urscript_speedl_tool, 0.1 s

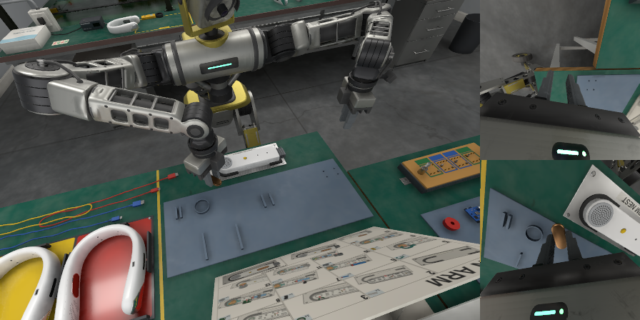R -110 508 356, -1 100 0, 54 1 84, 23. L 296 471 524, 0 100 0, 1 0 -100, 26. Base. Camera 1325, -5 77 63, 100 6 0

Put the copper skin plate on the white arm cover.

speedl(in_tool([-0.115, 0.197, -0.001, 0.01, -0.04, -1.33]), a=5) # right
rq_move(217) # right
speedl(in_tool([0.000, 0.000, 0.000, 0.00, 0.00, 0.00]), a=5) # left
rq_move(196) # left
set_base([0.000, 0.000, 0.00])
